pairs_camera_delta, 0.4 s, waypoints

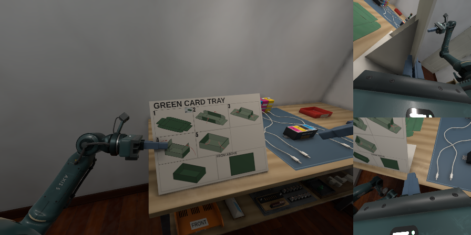R 423 48 332, -39 42 82, 80 -29 53, 0. L -42 90 384, 98 7 18, 18 -2 -98, 3. Base. Camera 401, 0 -88 -48

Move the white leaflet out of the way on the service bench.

R: position x=+0 y=+0 z=+0 | L: position x=-1 y=-7 z=-4 rotation rx=+0.1 ry=+0.0 rz=+0.0 grip=-3 | base forward=+0 left=+0 turn_left=+0.0
